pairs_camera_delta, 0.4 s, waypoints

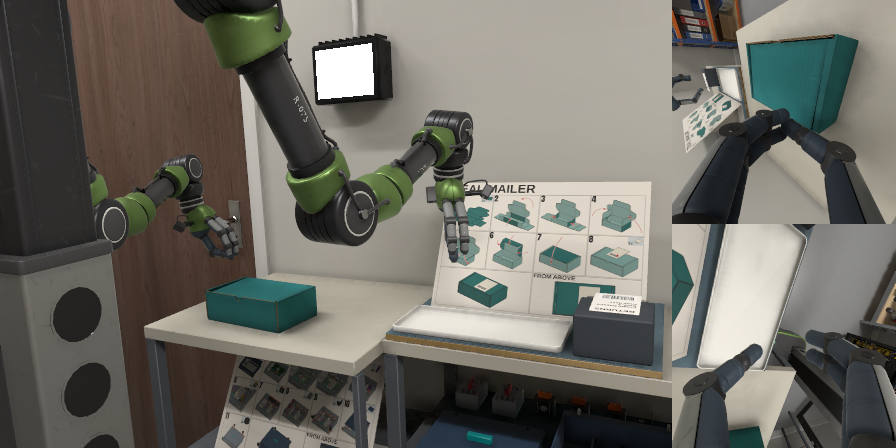R 233 51 1112, 4 96 -29, -7 -28 -96, 47, tips 0 -33 145, 12 32 147, -12 32 146. L -257 69 1386, 68 68 -27, -47 69 55, 0, tips 0 6 144, 12 -3 146, -12 -3 146. Base. Camera 418, -6 -99 -16

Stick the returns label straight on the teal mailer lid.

R: position x=+43 y=+3 z=+3 rotation rx=+5.2 ry=+18.6 rz=+2.5 grip=-1 thumb thumb_x=+0 thumb_y=+0 thumb_z=+0 index index_x=+0 index_y=+0 index_z=+0 middle middle_x=+0 middle_y=+0 middle_z=+1 | L: position x=+0 y=+0 z=+0 thumb thumb_x=+0 thumb_y=-2 thumb_z=+0 index index_x=+0 index_y=+1 index_z=-1 middle middle_x=+0 middle_y=+1 middle_z=-1 | base forward=+0 left=+0 turn_left=+0.0
